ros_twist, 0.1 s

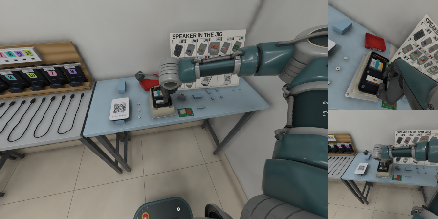R 539 -98 80, -6 2 -100, 97 -23 -6, 10, tips 18 29 106, 17 65 108, 6 43 74, -10 40 66, -22 39 60. Base. Camera 129 -17 496, 63 -11 -77, -18 -98 0

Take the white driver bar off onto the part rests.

twist: {linear: {x: 0.002, y: 0.005, z: -0.063}, angular: {x: 0.00, y: 0.00, z: 0.00}}
gripper: {position: 0.010}
thumb: {thumb_x: 0.000, thumb_y: 0.000, thumb_z: 0.000}
index: {index_x: 0.000, index_y: 0.000, index_z: 0.000}
middle: {middle_x: 0.000, middle_y: 0.000, middle_z: 0.000}
ring: {ring_x: 0.000, ring_y: 0.000, ring_z: 0.000}
little: {little_x: 0.000, little_y: 0.000, little_z: 0.000}
cmd_vel: {linear: {x: 0.000, y: 0.000}, angular: {z: 0.00}}
